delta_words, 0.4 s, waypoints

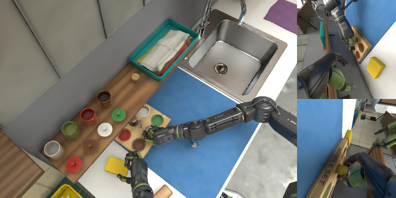R 5 975 369, -63 47 62, -70 0 -72, 28, tips 15 25 124, 23 69 125, 6 67 125, -10 43 56, -22 42 51. L -85 872 188, -72 61 33, -42 0 -91, 65, tips 15 -7 125, 24 -86 126, 7 -86 125, -10 -40 66, -21 -39 59. Base. Camera 1038, 0 88 48, 100 0 0

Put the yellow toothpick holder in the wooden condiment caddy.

R down 1 open 3t500498500i500502500m500502500r500500500l501499500 L right 1 up 11 away 5 tipaway 0 close 5t500498500i500500500m500501500r500500500l500500500 B500500500
